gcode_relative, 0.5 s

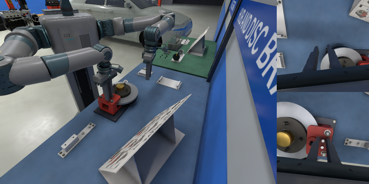R 473 -1 129, 0 0 -100, 39 -92 0, 21. L 500 273 179, 0 -1 -100, 56 -83 0, 29. Base. Camera 1006 -225 607, -60 50 -62, 62 78 2

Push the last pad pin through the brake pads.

T1 G91 G1 X0.0 Y-20.8 Z39.8
T2 G91 G1 X0.0 Y0.0 Z0.0 A0.0 B0.0 C0.0 S28.0
